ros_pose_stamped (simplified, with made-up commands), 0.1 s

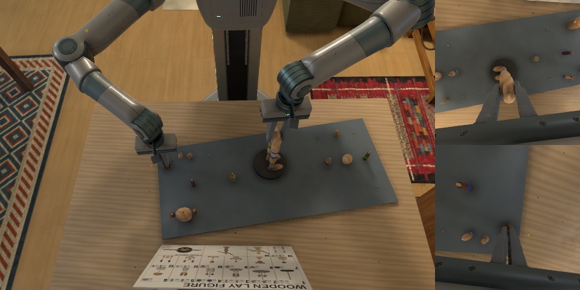R 629 -258 41, 0 0 -100, 10 -99 0, 5. L 620 121 214, 2 -9 -100, 16 -98 9, 30. Base. Camera 1128 7 1089, -48 -6 -88, -3 100 -6
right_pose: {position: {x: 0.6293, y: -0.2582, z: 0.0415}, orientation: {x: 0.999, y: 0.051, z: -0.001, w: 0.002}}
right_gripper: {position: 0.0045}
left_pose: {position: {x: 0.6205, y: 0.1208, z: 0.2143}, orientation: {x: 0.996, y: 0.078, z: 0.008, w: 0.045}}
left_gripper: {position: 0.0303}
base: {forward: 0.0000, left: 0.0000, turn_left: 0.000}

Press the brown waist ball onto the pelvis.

right_pose: {position: {x: 0.6294, y: -0.2583, z: 0.0404}, orientation: {x: 0.999, y: 0.051, z: -0.001, w: 0.001}}
right_gripper: {position: 0.0000}
left_pose: {position: {x: 0.6206, y: 0.1211, z: 0.2104}, orientation: {x: 0.996, y: 0.078, z: 0.008, w: 0.044}}
left_gripper: {position: 0.0493}
